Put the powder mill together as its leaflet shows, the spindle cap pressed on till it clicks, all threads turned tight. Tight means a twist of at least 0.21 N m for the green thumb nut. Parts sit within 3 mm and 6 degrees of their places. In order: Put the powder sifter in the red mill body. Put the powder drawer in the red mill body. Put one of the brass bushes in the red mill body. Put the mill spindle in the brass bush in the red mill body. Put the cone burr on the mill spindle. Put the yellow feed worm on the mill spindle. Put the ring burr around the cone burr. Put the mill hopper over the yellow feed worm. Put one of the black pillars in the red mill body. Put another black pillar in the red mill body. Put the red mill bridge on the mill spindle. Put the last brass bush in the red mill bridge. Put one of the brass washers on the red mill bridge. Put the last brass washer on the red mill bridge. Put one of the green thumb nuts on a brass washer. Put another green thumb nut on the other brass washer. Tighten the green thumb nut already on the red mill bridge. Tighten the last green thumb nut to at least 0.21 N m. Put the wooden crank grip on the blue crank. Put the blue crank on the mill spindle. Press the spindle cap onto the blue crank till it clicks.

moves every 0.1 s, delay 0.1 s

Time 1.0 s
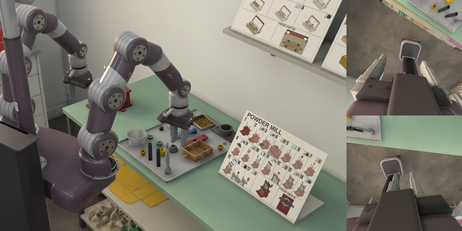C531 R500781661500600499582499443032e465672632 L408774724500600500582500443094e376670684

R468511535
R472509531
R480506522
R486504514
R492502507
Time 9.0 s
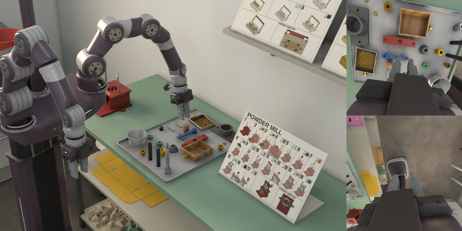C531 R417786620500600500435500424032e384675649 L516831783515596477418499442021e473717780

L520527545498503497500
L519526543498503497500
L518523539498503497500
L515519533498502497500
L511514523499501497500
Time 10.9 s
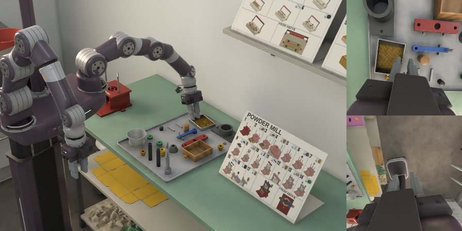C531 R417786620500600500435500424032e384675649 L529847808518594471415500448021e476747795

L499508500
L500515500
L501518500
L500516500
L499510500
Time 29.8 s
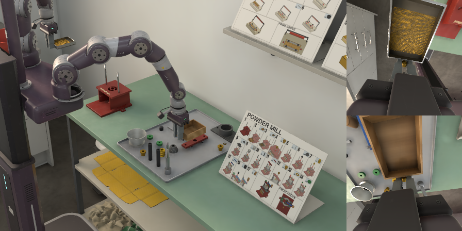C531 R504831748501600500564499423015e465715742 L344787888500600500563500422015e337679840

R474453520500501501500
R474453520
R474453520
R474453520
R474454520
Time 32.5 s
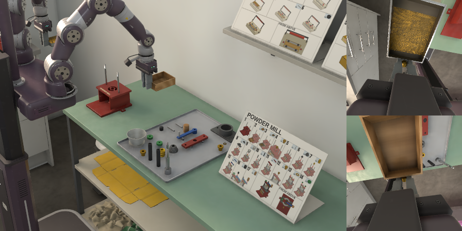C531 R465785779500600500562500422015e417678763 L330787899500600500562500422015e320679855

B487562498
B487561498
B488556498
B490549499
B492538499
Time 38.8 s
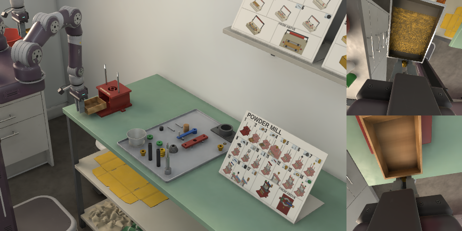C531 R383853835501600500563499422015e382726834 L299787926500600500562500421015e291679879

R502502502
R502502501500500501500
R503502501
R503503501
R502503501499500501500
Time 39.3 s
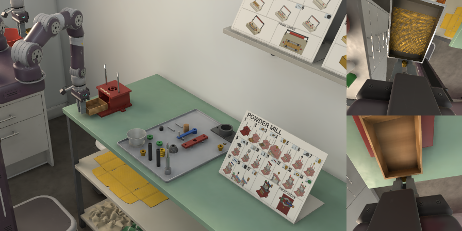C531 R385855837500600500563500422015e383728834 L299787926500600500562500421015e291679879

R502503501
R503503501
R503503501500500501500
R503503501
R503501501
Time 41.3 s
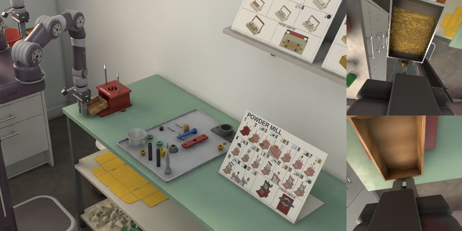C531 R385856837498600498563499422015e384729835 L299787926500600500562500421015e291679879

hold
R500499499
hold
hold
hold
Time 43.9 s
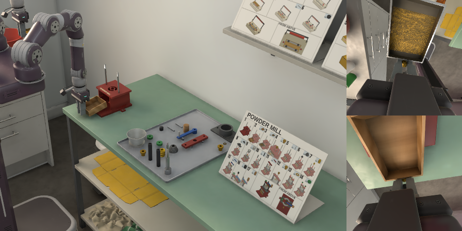C531 R384856836498600497563499422015e382729833 L299787926500600500562500421015e291679879

R501499501499500502500e503500501 Le500501501
R502499502497500504500
R501500502497500506500
R500501500497500508500e513503504 Le500501499
R502500500497501507500
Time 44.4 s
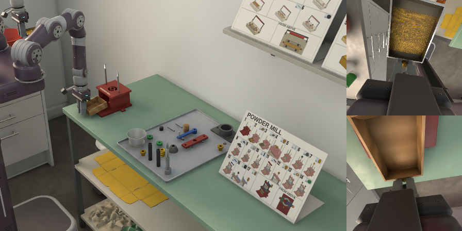C531 R384856836496600493563498422015e385729838 L299787926500600500562500421015e291678880

R502500498497501507500 Le500504496
hold
R500499499500500500500 L501498499e500501500
hold
hold
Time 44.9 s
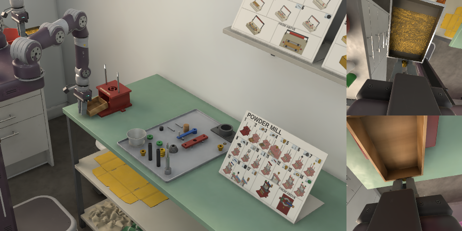C531 R384856835492599491563498422015e387730838 L299786926500600500562500421015e291679879

hold
hold
hold
L500499498
R501498499497500501500
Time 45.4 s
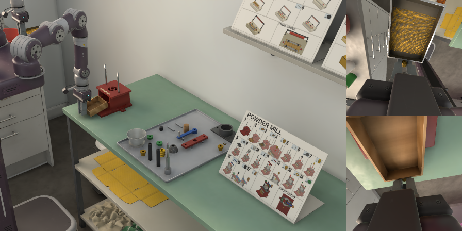C531 R385856836494599491563497422015e387730838 L299787926500600500562500421015e291678879

R501496498495500504500
R501494497494501505500
R499494498495501506500
R499494498495501507500
R499494499495501507500
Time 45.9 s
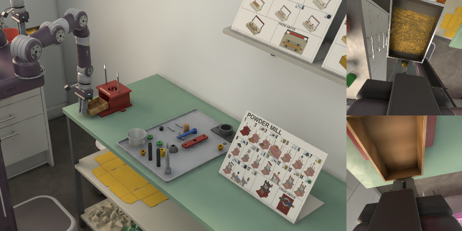C531 R385854835487598484562496422015e388729837 L299787926500600500562500421015e291678879

R501495499496501505500
R503498501
R503500502
R503500502
R504500502
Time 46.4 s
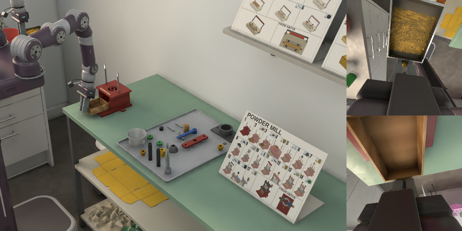C531 R386853836479596479562496421015e389730836 L299787926500600500562500421015e291678879

R504500502
R503500501
R503499501
R504499502
R505500503500500500500
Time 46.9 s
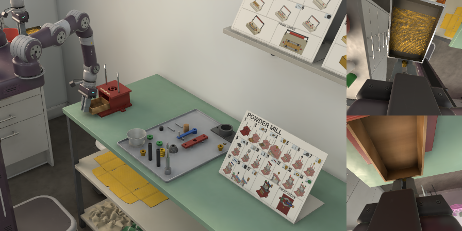C531 R387853837479596479562496422015e390731836 L299787926500600500562500421015e291678879

hold
hold
hold
R504499501
R507500504500500499500
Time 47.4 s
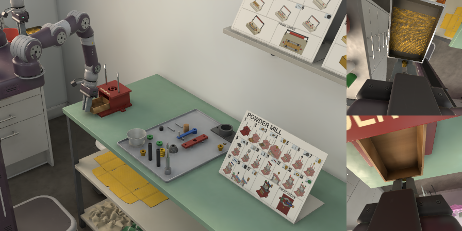C531 R389853839480596479562496422015e390731836 L299787926500600500562500421015e291678879

R511501507501500499500
R512501509502500499500
R511500508
R507500505501501499510
R503500502501501499507
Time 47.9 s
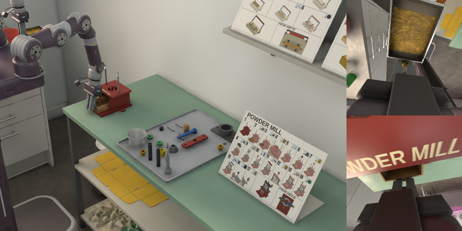C531 R394854843480596480562497422015e391733835 L299787926500600500562500421015e291678879

hold
hold
R500499498501500499500
R501499499506499494500
R501500500511499489500
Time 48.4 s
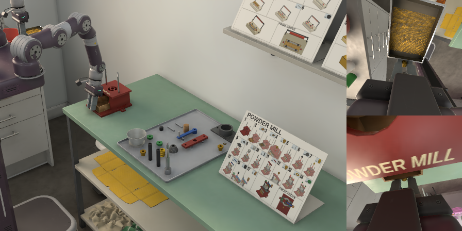C531 R395854843483597482562497421022e391732835 L299787926500600500562500421015e291678879

R502501500512499487500
R502500500511499488500
R500499500508500493500
hold
hold
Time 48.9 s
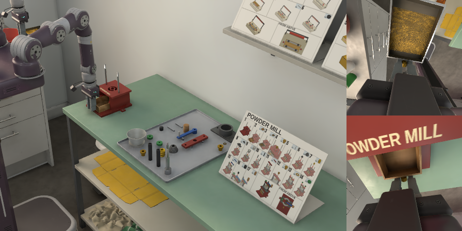C531 R396854844500600499562499422022e390728836 L299787926500600500562500421015e291678879

R500500499500500500479
hold
hold
hold
R500499499
R503499501
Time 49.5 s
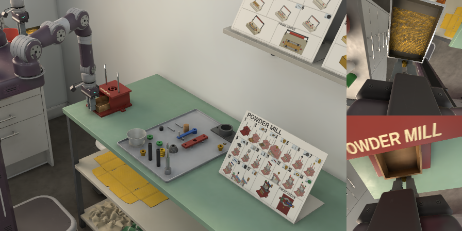C531 R396854844500600500562500422015e390728836 L299787926500600500562500421015e291678879

R507499505
R512499508499500500500
R516499512
R518499513
R517499512
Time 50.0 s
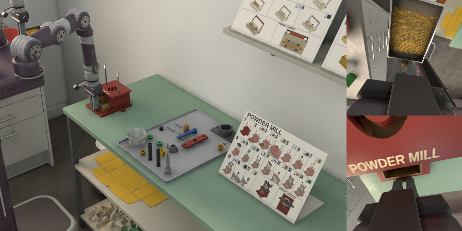C531 R400854848500600498562499422015e391729835 L299787926500600500562500421015e291678879

R513498509
R508498506
R504499502
hold
hold
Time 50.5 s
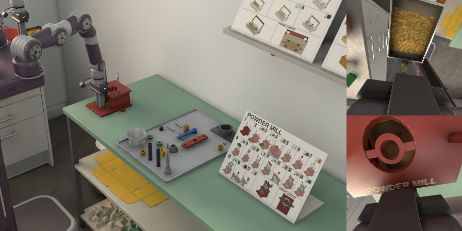C531 R406854853500600498562499422015e392731834 L299787926500600500562500421015e291678879

hold
R501499499
R502499500
R504499501500500500500
R504499502
R504499502
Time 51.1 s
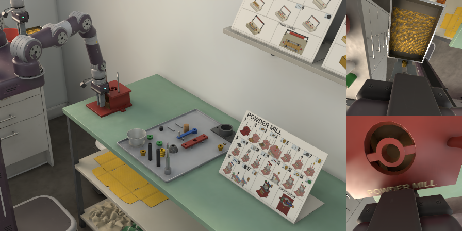C531 R407854853500600498562499422015e393732834 L299787926500600500562500421015e291678879

R504499502
R504499502
R505499503501500500500
R500500499500500500500
R501499499
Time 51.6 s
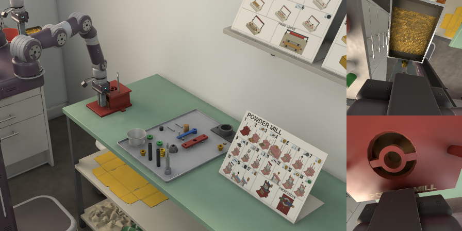C531 R408854854499600498562499422015e393733834 L298787926500600500562500421015e291678879

hold
hold
hold
hold
R501499499501500500510
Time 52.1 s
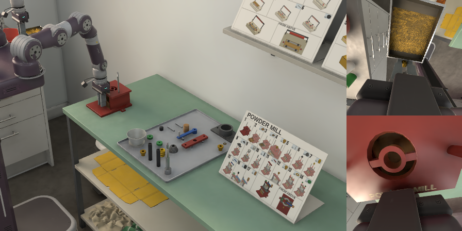C531 R408854854499600498562499422015e393733834 L299787926500600500562500421015e291678879

R501499499501500500509
hold
R498495497
R495489495
R494479490 L503501495
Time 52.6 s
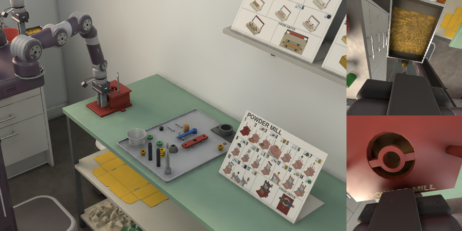C531 R408854854499600499562499422024e393732834 L299787926500600500562500421015e291678879

R495470484 L507504490
R504463478500502500500 L515508482
R516462474500503500500 L523513474
R523461472500503500500 L529518468
R525462471500503500500 L532520465
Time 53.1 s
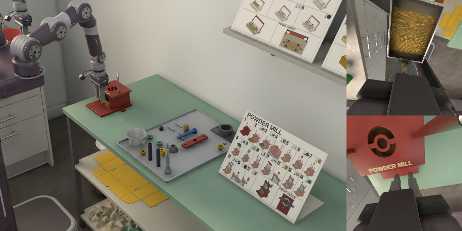C531 R410836844500600500560500420024e396711826 L306792918499600500562500421015e296679877

R525461471499503500500 L533521463
R524460471499503500500 L533521463
R524460472499503500500 L533521463
R524461472500504500500 L533521464500500499500
R524461472500504500500 L533521464
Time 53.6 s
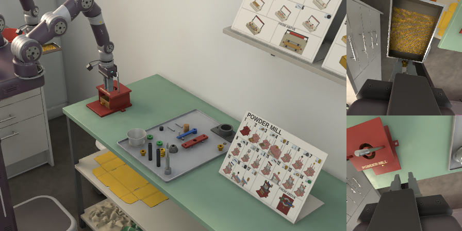C531 R422818831500600500556500417024e399697813 L322803901499600500562501421015e305683875

R525461471499503500500 L534522463499500499500
R525461472499503500500 L534521463
R523462473499503500500 L533521464
R520465475499503500500 L533521465
R518470478500503500500 L533522465500500499500e528522481
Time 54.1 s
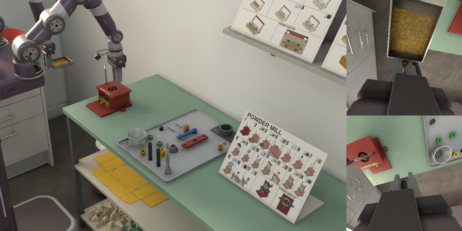C531 R436796815500600500551500414024e398682795 L341816880498600500562501421015e325693867

R513478485e499493487 L533521465
R508485490 L533521464
R504491494 L534521465
R501498497499501500500 L533522465
L534521465
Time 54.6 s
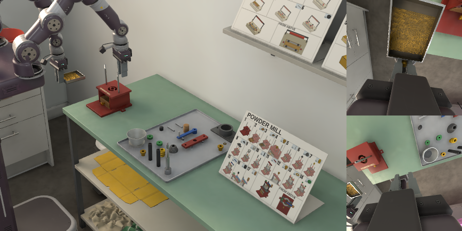C531 R441787809500600501549500413024e397679791 L359828861498600501562502421015e340705855

R498499500 L533521465
L533521465
L533521465
L530519468
L525516473499500499500
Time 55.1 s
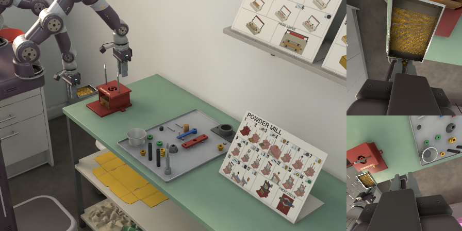C531 R441787809500600500548500412024e397679791 L375839844498600500562501421015e349717845

L519511480
L512507487
L506504493
hold
hold
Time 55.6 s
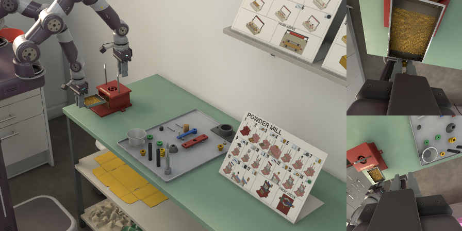C531 R441787809500600500548500412024e397679791 L384845834499600500562500421015e353725838

hold
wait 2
R497499501 L498499501
L498499502
R497498501
hold
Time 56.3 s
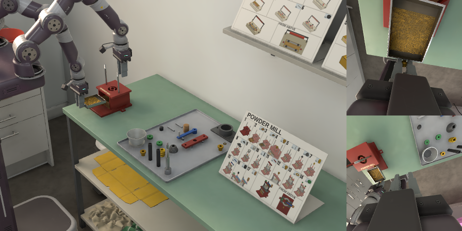C531 R441787810500600500548500412024e397679791 L384845835499600499562500421015e353725839

L498499500
hold
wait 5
L500499501
L501499501
L502499502501500499500
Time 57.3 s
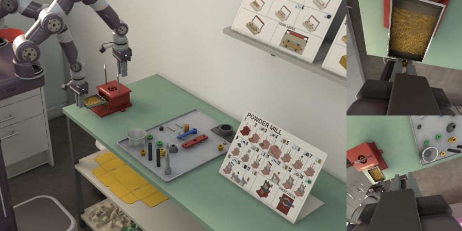C531 R441787810500600500548500412024e397679791 L384845835499600499562500421015e353725839

L503499502
L503498502501500498500
L503498503
L503499503
L503499503
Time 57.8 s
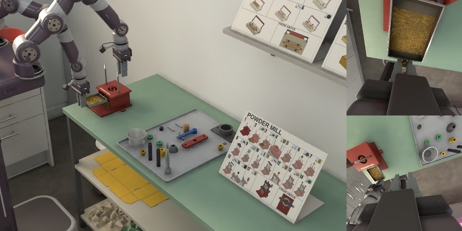C531 R441787810500600500548500412024e397679791 L386845836500600501562500421015e353726839

L503499503
L503499504
L503499504
L503499503
L502499503
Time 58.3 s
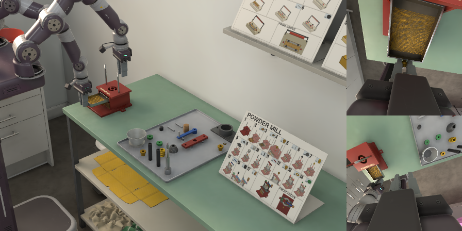C531 R441787810500600500548500412024e397679791 L389845838501600501562500421015e354727840

L502499503
L503499503
L503499504
L502499503
hold
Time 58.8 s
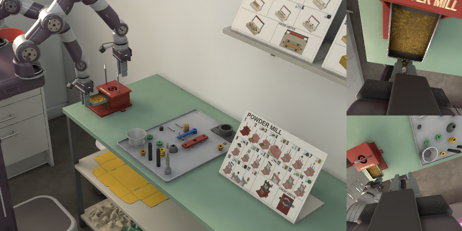C531 R441787810500600500548500412024e397679791 L391845839501600501562500421015e355727841

hold
L499499500
hold
L501499502
L505499505
L510500510
L516500514
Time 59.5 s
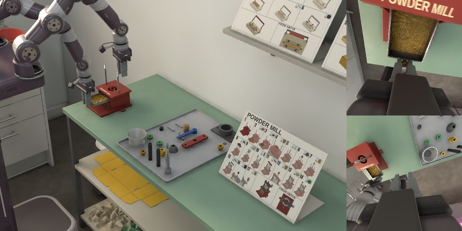C531 R441787810500600500548500412024e397679791 L393845842500600501562500421015e355729843

L518501516501500499500
L519501517
L519500517
L519500517
L517501515
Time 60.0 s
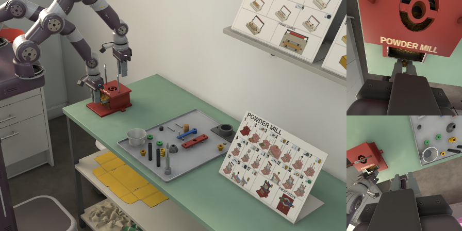C531 R441787810500600500548500412024e397679791 L404846850501600501562500421015e359735848

L512500511
L506500507
L502499503
hold
L499499500500499499500
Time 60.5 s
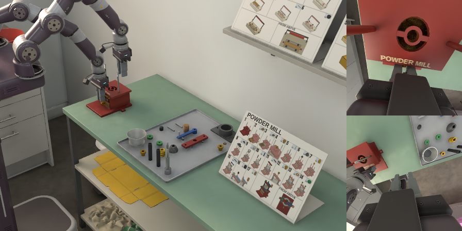C531 R441787810500600500548500412024e397679791 L408846853501600501562500421015e359738850

hold
hold
L499499501
L501499502
L503500503
L503500504
